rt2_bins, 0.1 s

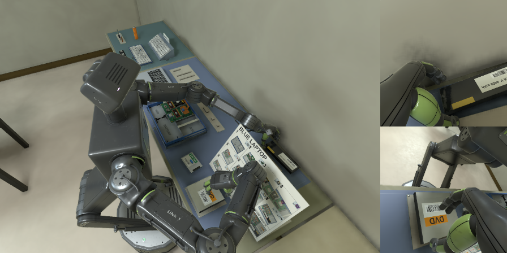R 352 -223 896, 0 0 -100, -91 41 0, 56, tips 15 11 124, 24 82 126, 6 83 125, -10 40 66, -22 39 60. L 706 0 842, 19 -29 -94, -93 -36 -8, 72, tips 15 -4 125, 23 -91 125, 6 -91 126, -10 -40 66, -21 -39 60. Base. Camera 188 -532 1737, 11 63 -77, 98 -20 -2

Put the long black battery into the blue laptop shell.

0 128 128 128 128 128 128 105 128 128 128 128 128 128 128 128 128 128 128 128 128 128 128 128 127 127 128 128 128 53 128 128 128 128 128 128 128 128 128 128 128 128 128 128 128 128 128 128
